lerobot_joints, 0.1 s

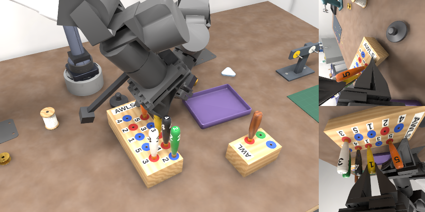R joints 51 14 94 42 70 -31, 297 52 111, 2 58 -82, -100 5 1, 17. L joints 36 -25 157 8 63 66, 194 60 55, 19 -71 -68, -25 63 -73, 0. Camera 632 -168 504, -61 40 -69, 54 84 0
{"right_j1.pos": 50.8, "right_j2.pos": 14.4, "right_j3.pos": 94.0, "right_j4.pos": 42.3, "right_j5.pos": 69.5, "right_j6.pos": -30.6, "right_grip.pos": 22, "left_j1.pos": 36.2, "left_j2.pos": -24.9, "left_j3.pos": 157.1, "left_j4.pos": 7.8, "left_j5.pos": 62.6, "left_j6.pos": 65.8, "left_grip.pos": 0}

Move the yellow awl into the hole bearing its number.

{"right_j1.pos": 50.8, "right_j2.pos": 14.4, "right_j3.pos": 92.1, "right_j4.pos": 44.2, "right_j5.pos": 69.5, "right_j6.pos": -30.6, "right_grip.pos": 9, "left_j1.pos": 36.2, "left_j2.pos": -24.9, "left_j3.pos": 157.1, "left_j4.pos": 7.8, "left_j5.pos": 62.6, "left_j6.pos": 65.8, "left_grip.pos": 0}
